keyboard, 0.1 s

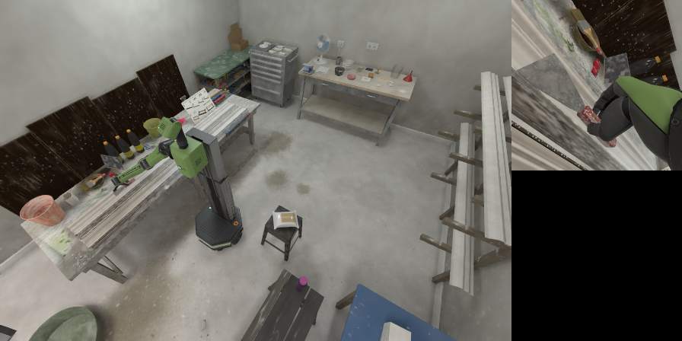R -1237 1532 1163, 20 93 32, -84 -1 55, 15, tips 16 33 124, 21 63 125, 4 63 125, -12 55 120. Base. Camera 2388, -3 76 64, 100 4 0

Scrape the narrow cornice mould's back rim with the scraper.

> d1 r1 w1 x15
